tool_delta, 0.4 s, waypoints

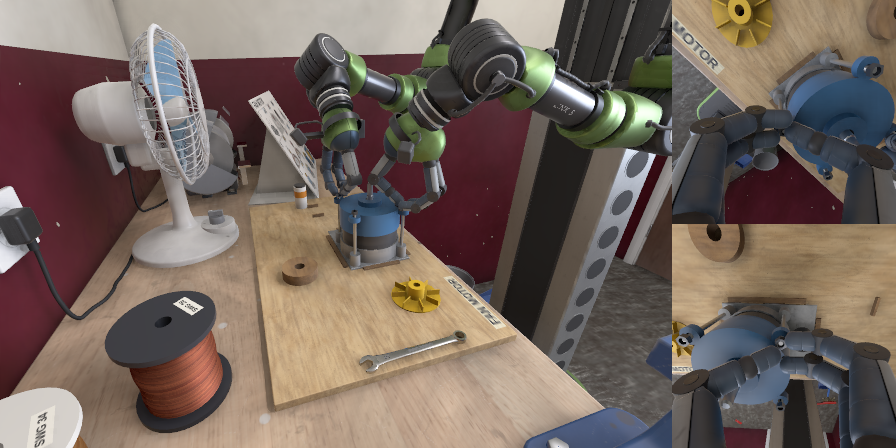R 4 211 553, 1 100 -4, -39 4 92, 0, tips 0 -11 127, 12 10 131, -12 3 128. L 105 212 485, -8 100 5, -89 -9 44, 0, tips 0 9 127, 12 -2 129, -12 -10 131. Base. Camera 322, -2 44 90, 100 3 0

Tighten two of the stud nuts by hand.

R502500499501498484499t500505498i500493496m500497499 L500500500499503484500t500499501i500500500m500504499 B500500500
